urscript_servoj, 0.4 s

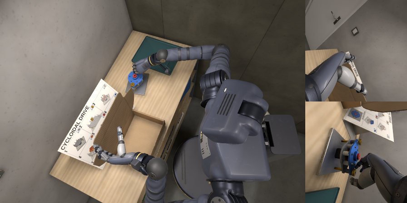R joints -32 56 25 109 59 -31 -61, 470 -525 104, 54 -51 -67, 69 72 1, 20, tips 15 23 124, 15 71 126, 6 43 74, -10 40 66, -22 39 59. L joints 46 11 -35 140 8 -96 132, 491 7 448, 54 -84 -5, -80 -53 27, 96, tips 15 12 123, 21 -106 124, 4 -106 125, -13 -107 122, -28 -104 102. Torso joints 744. Base. Camera 232 179 1198, 11 -39 -91, -99 -3 -11
servoj([-0.5554, 0.9695, 0.4384, 1.8950, 1.0296, -0.5477, -1.0608]) # right
rq_move(203) # right
set_thumb([0.015, 0.023, 0.124]) # right
set_index([0.015, 0.071, 0.126]) # right
set_middle([0.006, 0.043, 0.074]) # right
set_ring([-0.010, 0.040, 0.066]) # right
set_little([-0.022, 0.039, 0.059]) # right
servoj([0.8050, 0.1993, -0.6090, 2.4376, 0.1374, -1.6710, 2.3103]) # left
rq_move(0) # left
set_thumb([0.015, 0.012, 0.123]) # left
set_index([0.021, -0.106, 0.124]) # left
set_middle([0.004, -0.106, 0.125]) # left
set_ring([-0.013, -0.107, 0.122]) # left
set_little([-0.028, -0.104, 0.102]) # left
set_torso([0.744])
set_base([0.000, 0.000, 0.0000])

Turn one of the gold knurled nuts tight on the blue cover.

servoj([-0.5654, 0.9763, 0.4390, 1.8928, 1.0434, -0.5329, -1.0835]) # right
rq_move(210) # right
set_thumb([0.015, 0.026, 0.123]) # right
set_index([0.015, 0.067, 0.125]) # right
set_middle([0.006, 0.043, 0.075]) # right
servoj([0.8054, 0.1991, -0.6091, 2.4378, 0.1372, -1.6718, 2.3104]) # left
